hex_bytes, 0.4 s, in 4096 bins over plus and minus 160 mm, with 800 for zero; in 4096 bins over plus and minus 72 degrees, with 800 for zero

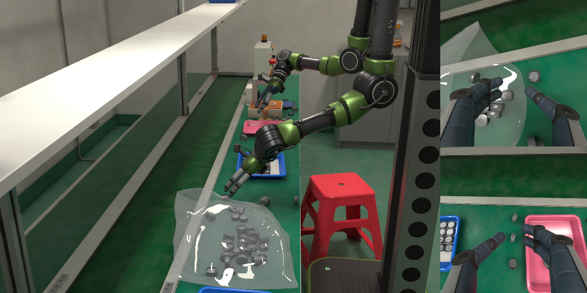R 164 597 2020, -52 85 1, 2 0 100, 26, tips 0 -22 145, 12 21 147, -12 21 147. L 31 683 1405, -60 80 6, 36 20 91, 36, tips 0 27 145, 12 -26 147, -12 -26 146. Base. Camera 749, -1 36 93, 100 2 0

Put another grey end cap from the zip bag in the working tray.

8037FC801800800800CA48008008008008008008008008007F27AD81A8078077D6B68800800800800800800800800800800800800
